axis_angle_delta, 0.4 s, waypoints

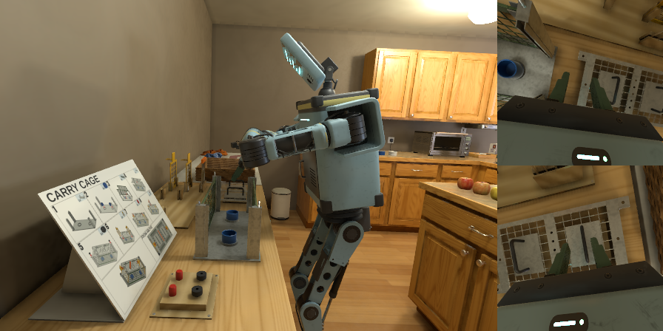R 397 -331 949, 50 0 -86, 2 -100 2, 40. L 410 -51 993, 49 -1 -87, 0 -100 1, 40. Base. Camera 374 1173 1270, -2 -98 -17, -100 1 5

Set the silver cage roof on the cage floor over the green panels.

right position: 0.3 -0.9 -0.9; rotation: 0.11 0.01 -0.99 1.2
left position: -0.6 -11.7 -5.2; rotation: 0.11 -0.98 -0.16 0.5
base: 0.0 0.0 0.0
